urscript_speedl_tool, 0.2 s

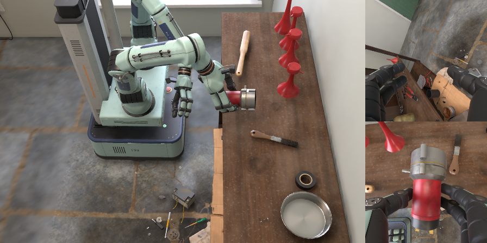R 120 1085 879, 50 87 0, -16 9 -98, 46, tips 0 -34 176, 15 36 178, -15 34 177. L -88 1445 1091, -15 51 -84, -42 74 53, 85, tips 0 55 176, 15 -52 178, -15 -53 178. Camera 2081, -4 81 58, 100 5 0

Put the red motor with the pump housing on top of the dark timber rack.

speedl(in_tool([0.048, -0.036, 0.024, -0.15, -0.06, 0.15]), a=5) # right
rq_move(202) # right
set_thumb([0.000, 0.000, 0.000]) # right
set_index([0.000, 0.000, 0.000]) # right
set_middle([0.000, 0.000, 0.000]) # right
speedl(in_tool([0.000, 0.000, 0.000, 0.00, 0.00, 0.00]), a=5) # left
rq_move(112) # left
set_thumb([0.000, 0.000, 0.000]) # left
set_index([0.000, 0.000, 0.000]) # left
set_middle([0.000, 0.000, 0.000]) # left
